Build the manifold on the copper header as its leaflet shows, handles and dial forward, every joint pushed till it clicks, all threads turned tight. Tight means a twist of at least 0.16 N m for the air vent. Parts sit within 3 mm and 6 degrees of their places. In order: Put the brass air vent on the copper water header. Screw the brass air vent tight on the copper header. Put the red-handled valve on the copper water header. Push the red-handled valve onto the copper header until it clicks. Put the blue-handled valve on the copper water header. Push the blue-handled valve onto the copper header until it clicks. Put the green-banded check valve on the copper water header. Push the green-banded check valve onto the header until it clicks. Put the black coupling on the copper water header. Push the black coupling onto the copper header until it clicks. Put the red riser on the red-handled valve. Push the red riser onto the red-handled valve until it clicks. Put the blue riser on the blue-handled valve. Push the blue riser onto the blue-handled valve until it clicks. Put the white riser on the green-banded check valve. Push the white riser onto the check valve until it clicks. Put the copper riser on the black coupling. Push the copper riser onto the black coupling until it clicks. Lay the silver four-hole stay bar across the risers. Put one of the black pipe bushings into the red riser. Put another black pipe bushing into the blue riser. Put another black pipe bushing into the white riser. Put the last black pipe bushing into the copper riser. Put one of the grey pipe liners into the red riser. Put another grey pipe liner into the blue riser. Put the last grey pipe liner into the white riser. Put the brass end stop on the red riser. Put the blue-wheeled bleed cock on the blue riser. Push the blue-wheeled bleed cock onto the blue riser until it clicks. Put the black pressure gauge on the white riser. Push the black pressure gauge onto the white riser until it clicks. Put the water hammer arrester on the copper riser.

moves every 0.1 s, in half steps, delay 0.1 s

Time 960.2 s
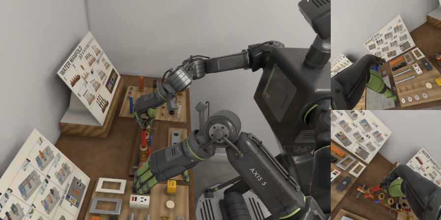C539 R494650412499600501400499505000t515542624i524548625m506549624r490542558l478541552e544628479 L512630341500600500600500508096t515512623i521394624m504394625r487393622l472396602e591615302

Rt502513495i498494497m500495497
R501492504t502514494m499494496e496488503
R501480506t502513495m499494497r499501499l500501499e493472506
R500472518t501510496i498496498m499496498e493468516
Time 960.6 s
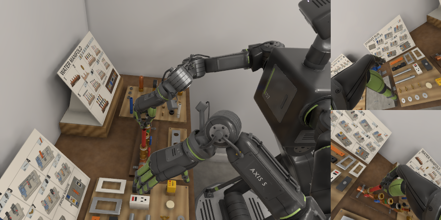C539 R494650412499600501400499505000t515543624i524549625m506549624r490542557l478541552e544626480 L512630341500600500600500508096t515512623i521394624m504394625r487393622l472396602e591615302

R493476544t501500498i500504500m500505500r500499502l501500502e494466540
R486492570t500487500i501515501m500516501r500498506l500499504e499472564
R480510592t500481501i502517501m500520501r500497506l501498506
R476522603i500516501r500499506l500499503
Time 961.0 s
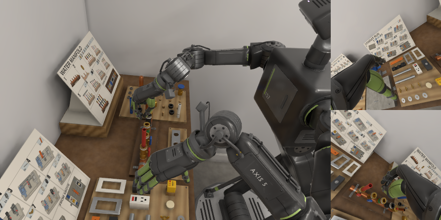C539 R491646423499600501400499505008t515536623i524558625m506559625r490541561l478541555e543620489 L512630341500600500600500508096t515512623i521394624m504394625r487393622l472396602e591615302

R477530607r500500504l500500502
R476530603i499503500m501501500r500500502l500500502
R476530603r500500501
R476528603
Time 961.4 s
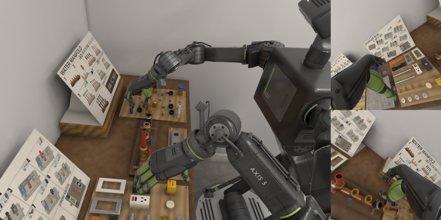C539 R486653446499600501400499505031t515524624i524570626m506570625r490540566l478540558e548624507 L512630341500600500600500508096t515512623i521394624m504394625r487393622l472396602e591615302

R478530604500502500500t500501500
R476530605t500501500l501499501
R476530605
R476530605
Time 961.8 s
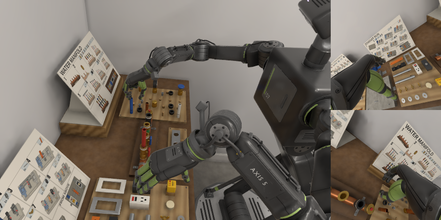C539 R481659466499600501400499506030t515524624i524570626m507569625r490540566l479539559e556627521 L512630341500600500600500508096t515512623i521394624m504394625r487393622l472396602e591615302

R476530603500500500500
R479532596
R483540577500500500500
R488546553
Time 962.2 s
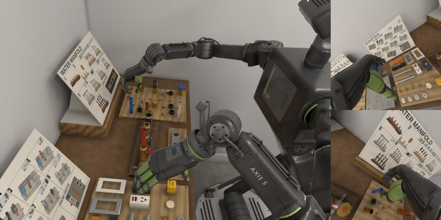C539 R475666488499600501400499506030t515524624i524570626m507569625r490540566l479539560e563628530 L512630341500600500600500508096t515512623i521394624m504394625r487393622l472396602e591615302

R495540526
R500528508
R502512502
hold
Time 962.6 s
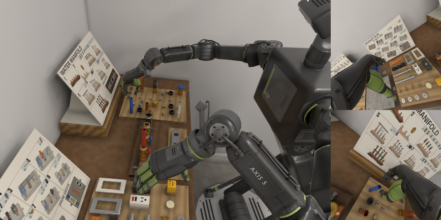C539 R474675496500600501400499506030t515524624i524570626m507569625r490540566l479539560e565631531 L512630341500600500600500508096t515512623i521394624m504394625r487393622l472396602e591615302

hold
hold
R502498500
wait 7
R504510497e498498498
R503522495
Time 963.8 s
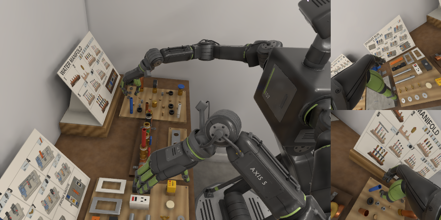C539 R474675496499600501400499506030t515524624i524570626m507569625r490540566l479539560e565631531 L512630341500600500600500508096t515512623i521394624m504394625r487393622l472396602e591615302

R502534498
R502544500
R502546500498500500500
R502544500
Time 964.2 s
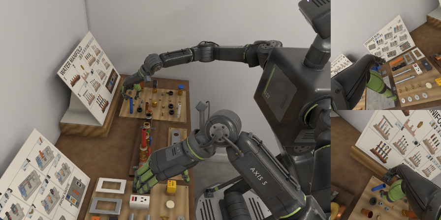C539 R474683495500600501400500506030t515524624i524570626m507569625r490540566l479539560e566633531 L512630341500600500600500508096t515512623i521394624m504394625r487393622l472396602e591615302

R504538499
R502528500
R502514500
hold
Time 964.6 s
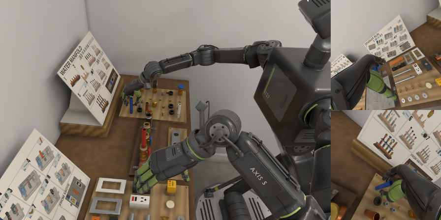C539 R474691495500600500400500506030t515524624i524570626m507569625r490540566l479539560e566637529 L512630341500600500600500508096t515512623i521394624m504394625r487393622l472396602e591615302

hold
Rt500504500i500493499m500495500
hold
Rt500504500i500494500m500495500
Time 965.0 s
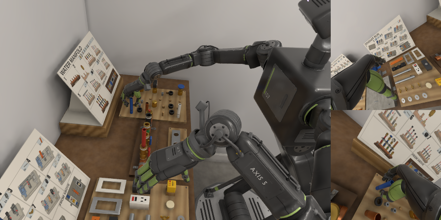C539 R474692495499600500400499506025t515526624i524566625m507567625r490540566l479539560e566637529 L512630341500600500600500508096t515512623i521394624m504394625r487393622l472396602e591615302

Rt500504500i500496500m500495500
Ri500495500m500495500
Rt500503500i500495500m500494500
Rt500504500i500495500m500494500
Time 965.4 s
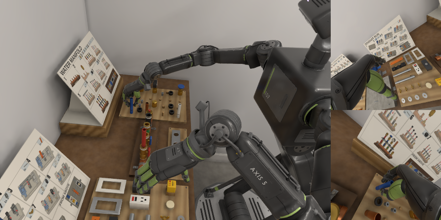C539 R474692495499600500400499506014t515531624i524559625m507560626r490540566l479539560e566637529 L512630341500600500600500508096t515512623i521394624m504394625r487393622l472396602e591615302

Rt500504500i500495500m500494500
Rt500499500i500494500m499500499
Rt500501500m499498499
Rt500509498i499498499m499494498r500500499l500500499
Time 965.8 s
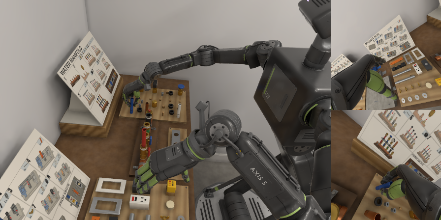C539 R474692495499600500400499506010t515531625i524554626m506558626r490540566l479539560e566637529 L512630341500600500600500508096t515512623i521394624m504394625r487393622l472396602e591615302

Rt501515496i498497498m500492497r500500497l500500497
Rl501500497
Ri499496498r500500497
Ri499495498m499492496r500500497l501501497
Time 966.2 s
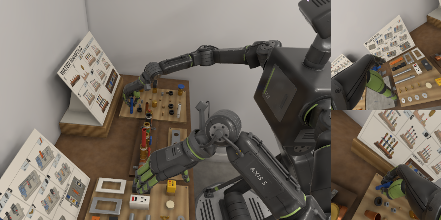C539 R474692495499600500400499506007t515533624i523554625m507557626r490540563l479539557e566637529 L512630341500600500600500508096t515512623i521394624m504394625r487393622l472396602e591615302

hold
Rr500500497l500500498
R502496502r500500497l500500498
R502488502
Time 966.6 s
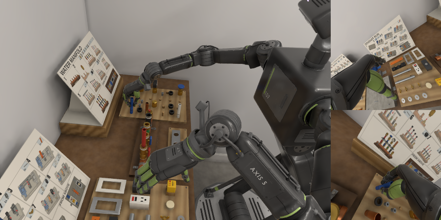C539 R474692495499600500400499506007t515533624i524554625m506557626r490540560l479540554e566637529 L512630341500600500600500508096t515512623i521394624m504394625r487393622l472396602e591615302

R502478500
R502474500t500512496m500493497r500501498l500501498
R502472500
R500470502
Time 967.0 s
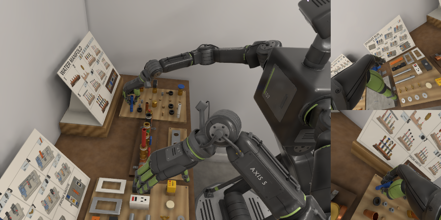C539 R474688495499600500400499506007t515533624i524554625m506557626r490540558l479540552e566636530 L512630341500600500600500508096t515512623i521394624m504394625r487393622l472396602e591615302

R502468500r499501499l500501499
R503458495
R505444487
R514434467r500502500e485476497
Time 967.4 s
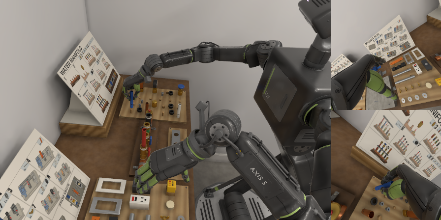C539 R474680494499600500400499506007t515534624i524554625m506557626r490541556l478541551e566634531 L512630341500600500600500508096t515512623i521394624m504394625r487393622l472396602e591615302

R521434443e482478489
R525448423502500500500t500512496m500492496r500502499e475488477
R529462411t500513496i499495498m500491496e471496467
R532470406t500514495
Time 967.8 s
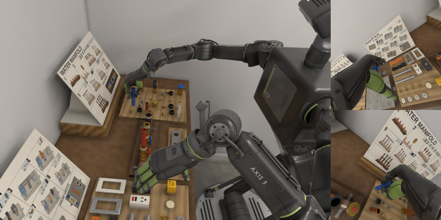C539 R478668480499600501400499506007t515534624i524554625m506557626r490543556l478542551e562630529 L512630341500600500600500508096t515512623i521394624m504394625r487393622l472396602e591615302

R532470406t501516495i498494498m499490496
R532470406t501517494i498494497m499489495
R532468406
R532470408t502516495
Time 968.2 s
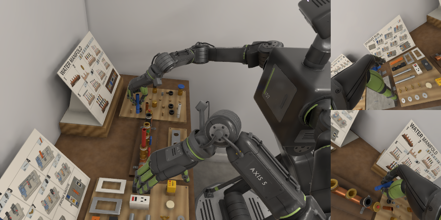C539 R484663462499600501400499506007t514534624i523553625m507558626r490543556l478542550e556630519 L512630341500600500600500508096t515512623i521394624m504394625r487393622l472396602e591615302

R530470408e467488437
R532470406e468486433
R531472410e472488430
R527492423t502514495i499495498m499490495
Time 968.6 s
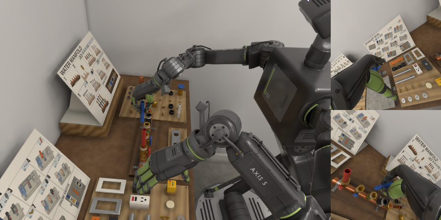C539 R491656438500600501400500506007t514534624i523553625m507557626r490543556l478542550e549628506 L512630341500600500600500508096t515512623i521394624m504394625r487393622l472396602e591615302

R521508441t501511497i499496499m499491496
R514522469
R506526491
R502516502
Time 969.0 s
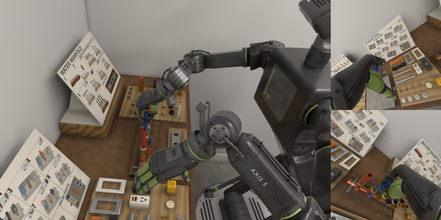C539 R495659427500600501400500506007t514533624i523554625m506557626r490543556l478542550e546629495 L512630341500600500600500508096t515512623i521394624m504394625r487393622l472396602e591615302

hold
hold
hold
hold
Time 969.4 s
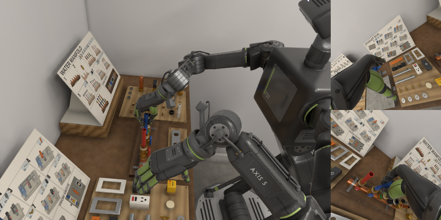C539 R495660427500600501400500506007t514533624i523554625m506557626r490543556l478542550e546630495 L512630341500600500600500508096t515512623i521394624m504394625r487393622l472396602e591615302

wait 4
R501498504
hold
hold
R503498504
hold
hold
R502502500506500501500
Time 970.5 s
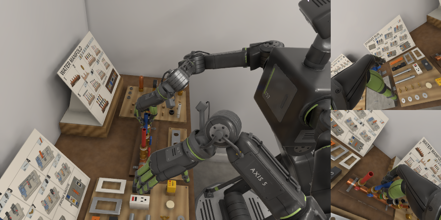C539 R495660428500600501400500506007t514533624i523554625m506557626r490543556l478542550e547630496 L512630341500600500600500508096t515512623i521394624m504394625r487393622l472396602e591615302

R504508499513500502500
R504508499
R502508500
R502510502
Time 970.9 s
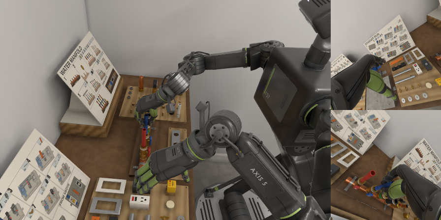C539 R495662428500600506400499506007t514533624i523554625m506557626r490543556l478542550e546630494 L512630341500600500600500508096t515512623i521394624m504394625r487393622l472396602e591615302

R503510504
R503508504
R502508502
hold
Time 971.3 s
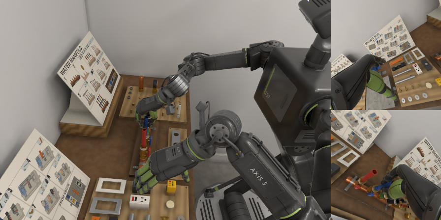C539 R495664427500600506400499506007t514533624i523554625m506557626r490543556l478542550e547631494 L512630341500600500600500508096t515512623i521394624m504394625r487393622l472396602e591615302

R502500502
hold
hold
R501502504
R501506504
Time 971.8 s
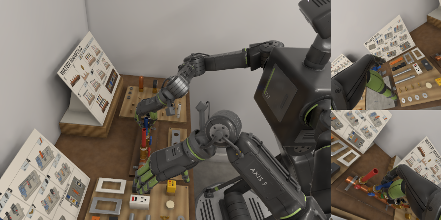C539 R495665427499600507400499506007t514533624i523554625m506557626r490543556l478542550e547632494 L512630341500600500600500508096t515512623i521394624m504394625r487393622l472396602e591615302

R500508502
R500506502t501509497i500498499m500493497
Rt500503499i500499500m500498499
Rt500499500i500501500m500501500
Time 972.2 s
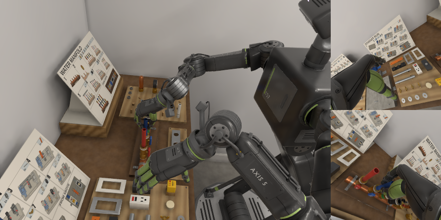C539 R495667427499600507400499506007t514533624i523554625m506557626r490543556l478542550e547633494 L512630341500600500600500508096t515512623i521394624m504394625r487393622l472396602e591615302

Rt500497500i500503500m500503500
Rt500495500i500505500m500505500
Rt501493500i500511500m500509499r500498504l501498502
Rt501497500i500509500m500506499l500498505
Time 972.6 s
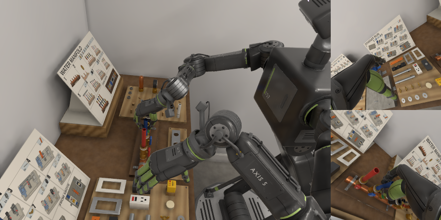C539 R494667428499600507400499506014t514530624i523557625m507561626r490543556l478542550e547633494 L512630341500600500600500508096t515512623i521394624m504394625r487393622l472396602e591615302

Rt501500500i500505500m500502499r500498507l500499504
R502496502t500502500r500500504l500499506
R503484504r500500504
R503466504496500501500
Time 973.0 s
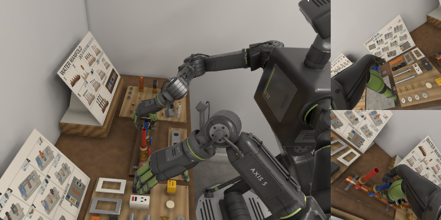C539 R495667428499600507400499506023t515527624i523565625m506566625r490541562l478539556e547633494 L512630341500600500600500508096t515512623i521394624m504394625r487393622l472396602e591615302

R503450505494500501500r500500502l501500502e493476507
R504444507494500499500
R503452505494500499500r500499501
R503464504r500499501
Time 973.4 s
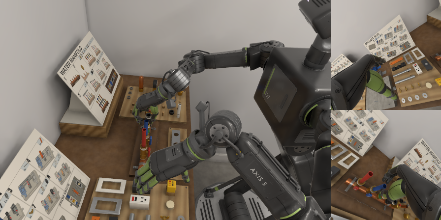C539 R495658428499600503400499506023t515528624i523565625m506566625r490541565l479539560e546628495 L512630341500600500600500508096t515512623i521394624m504394625r487393622l472396602e591615302

R503480504
hold
hold
Rt500505500i500496500m500495500
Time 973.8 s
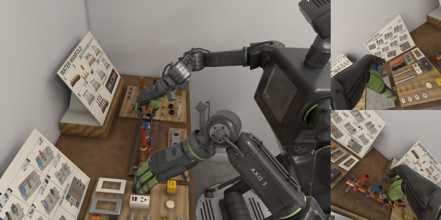C539 R495653428499600501400499506023t515528624i523565625m506566625r490540566l479539560e545627496 L512630341500600500600500508096t515512623i521394624m504394625r487393622l472396602e591615302

hold
Rt500505500i500495500m500495500
Rt500504500i500495500m500495500
Rt500504500i500495500m500495500
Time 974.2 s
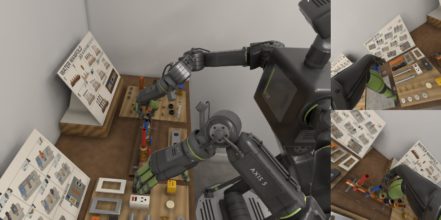C539 R495653428499600501400499506012t515533624i524560625m506560625r490540566l479539560e545627496 L512630341500600500600500508096t515512623i521394624m504394625r487393622l472396602e591615302

Rt500504500i500495500m500495500
Rt500505500i500495500m500495500
Rt500505500i500495500m500495500
R502500502t500505500i500496500m500496500
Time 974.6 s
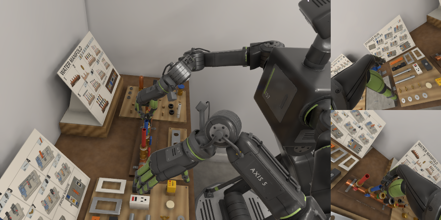C539 R495653428499600502400499506000t515539625i524554626m507554626r490540566l479539560e545627496 L512630341500600500600500508096t515512623i521394624m504394625r487393622l472396602e591615302

R503512504t500502499i500498499m500498499
R503524504t501508497i499495498m499495498r500500499l500501499
R503526504t501514495i498493498m499493497r500500497l500500497
R502522502i498493498m499493497l501500497
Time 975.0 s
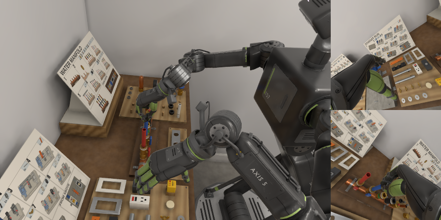C539 R495656428499600501400499506000t515541624i524551625m506550625r490540565l479539559e546628496 L512630341500600500600500508096t515512623i521394624m504394625r487393622l472396602e591615302

R505528503t501507498i499497499m500497499r500500497l501500497
R505532503r500500497
Rr500501498l500501498
R505528503t501508497i499496498
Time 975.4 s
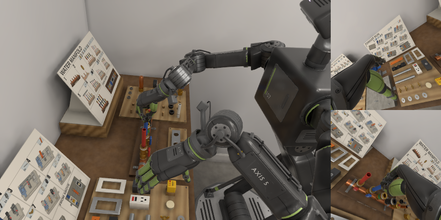C539 R495657428498600501400498506000t515541624i523550625m506550624r490540562l479539556e546629496 L512630341500600500600500508096t515512623i521394624m504394625r487393622l472396602e591615302

R503516504t501510497m500496499r500501499
R503502504
R502486502500500498500t501512496i499495498m500495498r500501498l500501499
R502474502t501513495i498494498l500501498
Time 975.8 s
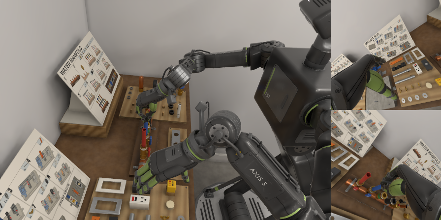C539 R495657428499600502400499506000t515541624i524551625m506550625r490541560l479540555e546629496 L512630341500600500600500508096t515512623i521394624m504394625r487393622l472396602e591615302

R505476503t501513495i498494498m499494497
Rt501513495i498493498r499501498
Rt501514494i498493497l500500499
R500498502
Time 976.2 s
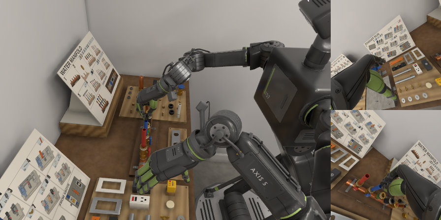C539 R495653428499600501400499506000t515543624i523550626m506550625r490542558l479541553e546627496 L512630341500600500600500508096t515512623i521394624m504394625r487393622l472396602e591615302

Ri498493497
Rt502516494i498492497m499493496r500500499
R502490502t501512496i499493498m499494497r500501498l500501498
R505480503t500503499i500498499m500498499r500501498
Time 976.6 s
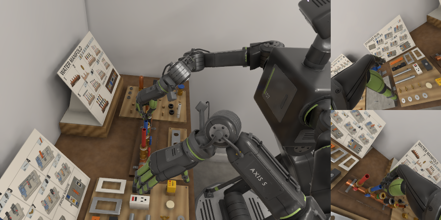C539 R495653428500600501400499506000t515544624i524550625m506550625r490542557l478541552e546627496 L512630341500600500600500508096t515512623i521394624m504394625r487393622l472396602e591615302

R511474516500496500500t500501499i500500499m500501500r500500499l500500499e499484515
R522476536500492500500t500493500i501508501m500509501r500498503l500500502e506486540
R534490556500490500500t501485500i502517501m500517501r500498508l501498504
R545512572500486500500t501484500i501516500m500518500r500498509l501498505
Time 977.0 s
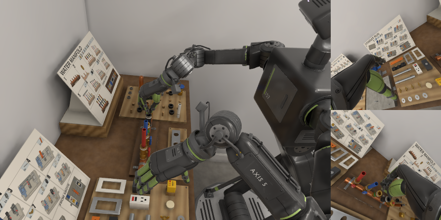C539 R497649431499600501400499503000t514540624i524549625m506552625r490542556l478542551e546625500 L512630341500600500600500508096t515512623i521394624m504394625r487393622l472396602e591615302

R551526582500484500500i500515500m500511500
R554530585500484498500i499508499
R553530583500482498500r500500502l500500502
R551530582500482500500r500500501
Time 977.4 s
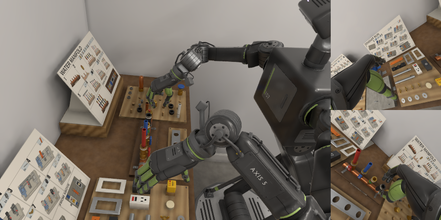C539 R507654448499600501400499492029t515525624i524568626m506569625r490540565l478540556e555629519 L512630341500600500600500508096t515512623i521394624m504394625r487393622l472396602e591615302

R551530582500484500500l500500502
R553532583500484498500l500500502
R553532583500484498500e599470586
R553530581500482498500l501500501
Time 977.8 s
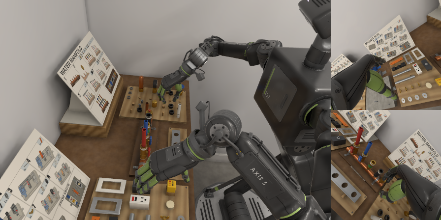C539 R518661466499600501402499479030t515524624i524569625m506569626r490540566l478540558e573629540 L512630341500600500600500508096t515512623i521394624m504394625r487393622l472396602e591615302

R553530581500482498500
R551530580500484500500
R544536569500486500500
R535544550500490500500
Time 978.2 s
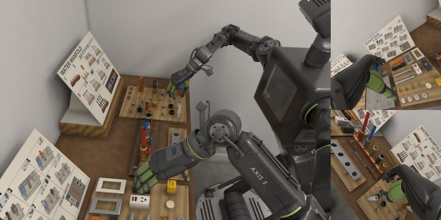C539 R531668486498600501406499465030t515524624i524569625m506569626r490540566l479540559e597618555 L512630341500600500600500508096t515512623i521394624m504394625r487393622l472396602e591615302

R520544531498494500500
R509536515
R503522504
hold
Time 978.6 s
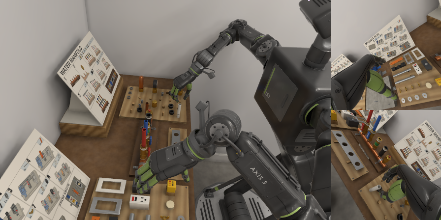C539 R534677492498600501408499461030t515524624i524569625m506569626r490540566l479540559e606612558 L512630341500600500600500508096t515512623i521394624m504394625r487393622l472396602e591615302

R502500500
hold
hold
hold
hold
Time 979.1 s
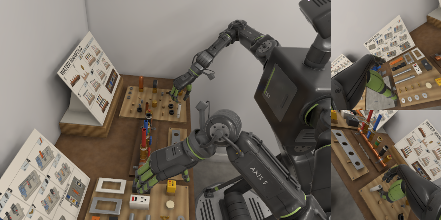C539 R534678492498600501408499461030t515524624i524569625m506569626r490540566l479540559e606612558 L512630341500600500600500508096t515512623i521394624m504394625r487393622l472396602e591615302

hold
R502498498
hold
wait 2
R504508499
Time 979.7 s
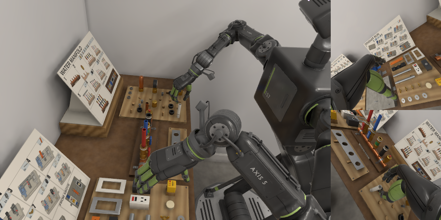C539 R534678492498600501408499461030t515524624i524569625m506569626r490540566l479540559e606612558 L512630341500600500600500508096t515512623i521394624m504394625r487393622l472396602e591615302

R504518497502500500500
R502528498
R502536500
R502540500
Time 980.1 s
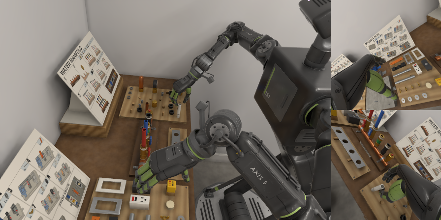C539 R534683491499600501408499461030t515524624i524569625m506569626r490540566l479540559e604614557 L512630341500600500600500508096t515512623i521394624m504394625r487393622l472396602e591615302

R502538500
R502530500
R502522500500500500500
R502512500
